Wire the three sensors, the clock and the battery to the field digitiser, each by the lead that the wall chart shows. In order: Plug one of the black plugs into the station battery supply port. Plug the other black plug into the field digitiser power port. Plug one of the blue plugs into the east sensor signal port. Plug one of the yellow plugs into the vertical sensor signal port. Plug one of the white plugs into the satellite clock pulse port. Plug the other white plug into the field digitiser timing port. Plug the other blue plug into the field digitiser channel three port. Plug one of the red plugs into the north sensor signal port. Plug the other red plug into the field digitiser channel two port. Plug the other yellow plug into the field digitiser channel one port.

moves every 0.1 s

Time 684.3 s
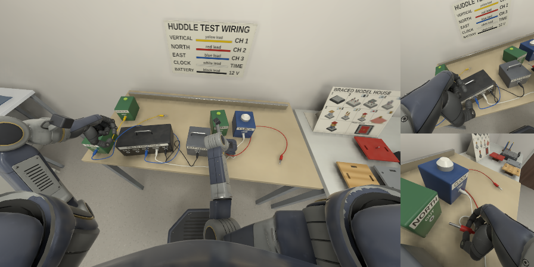C554 R538660350483592536598514511002t518534606i519557608m506546562r490544555l478542550e521622251 L427596321535594501502500400009t518470606i518436608m506457574r490460566l478461560e409617259

R518500498 B500516500
R517500498 B500516500
R516499498 B501516500
R515499499 B501516500
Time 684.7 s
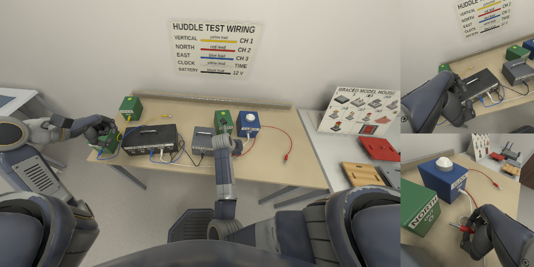C554 R544660350483592536598514511002t518534606i519557608m506546562r490544555l478542550e524624251 L427596321534594501502500400009t518470606i518436608m506457574r490460566l478461560e409617260

R516500499 B501515500
R515500499 B501514500
R514500498 B501513500
R514499498 B500512500
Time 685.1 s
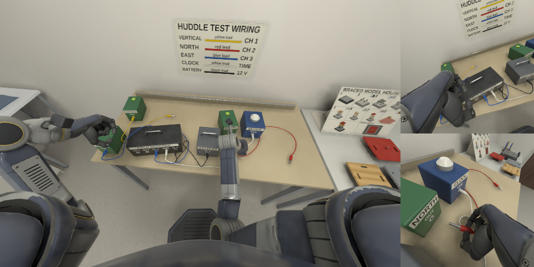C554 R551660350483592536598514511002t518534606i519557608m506546562r490544555l478542550e526624251 L427596321535594501502500400009t518470606i518436608m506457574r490460566l478461560e409617259

R513499499e506502502 B500512500
R512499498e506502502 B501511500
R510500498e504502501 B501510500
R509500499e502501502 B500509500
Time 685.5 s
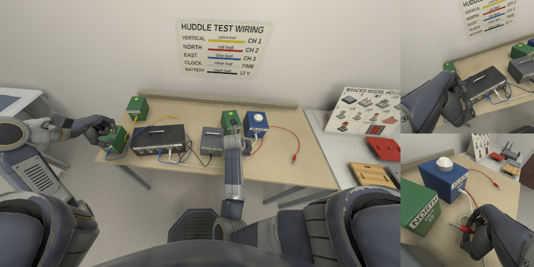C554 R555660350483592536598514511002t518534606i519557608m506546562r490544555l478542550e528625251 L427596321535594501502500400009t518470606i518436608m506457574r490460566l478461560e409617259

R509500499e502501502 B500508500
R508499499e502501502 B501507500
R508499499 B501506500
R506500499 B500505500
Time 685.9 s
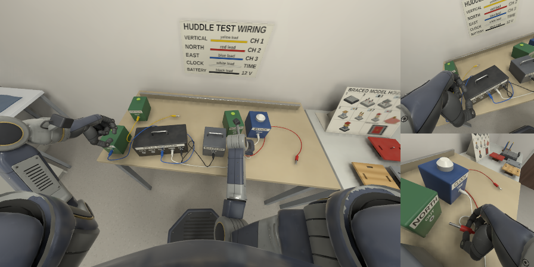C554 R558660350483592536598514511002t518534606i519557608m506546562r490544555l478542550e528626252 L427596321534594501502500400009t518470606i518436608m506457574r490460566l478461560e408617260

R504500499 B500504500
R503499498
hold
hold
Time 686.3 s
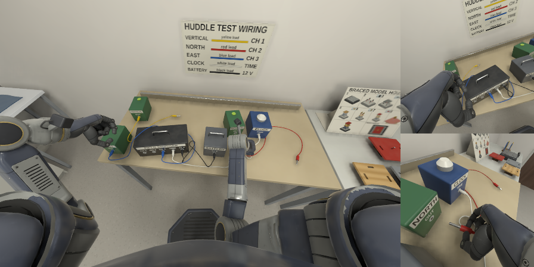C554 R559660350483592536599514511002t518534606i519557608m506546562r490544555l478542550e529626252 L427596321535594501502500400009t518470606i518436608m506457574r490460566l478461560e408617260

hold
hold
R500500499
hold
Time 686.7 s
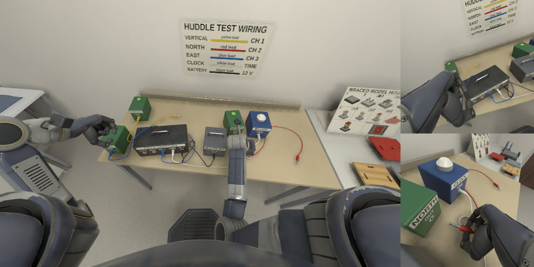C554 R559660350483592536598514511002t518534606i519557608m506546562r490544555l478542550e528626251 L427596321534594501502500400009t518470606i518436608m506457574r490460566l478461560e408617260

hold
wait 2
R501500498
R500502497e508503497
R500503496e515505495
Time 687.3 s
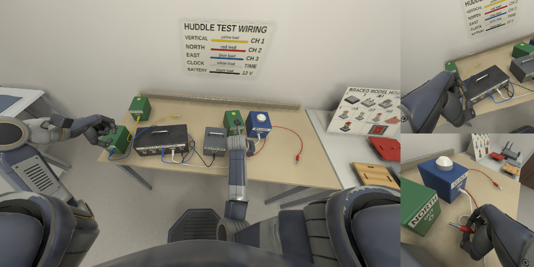C554 R559661349483592536599514511002t518534606i519557608m506546562r490544555l478542550e530627251 L427596321535594501502500400009t518470606i518436608m506457574r490460566l478461560e408617259

R501504494500499500500e519506494
R500504493500498500500t503508496m500499501r500499500e524507492
R500505492500498500500e529507492
R501505490500498501500e531506491
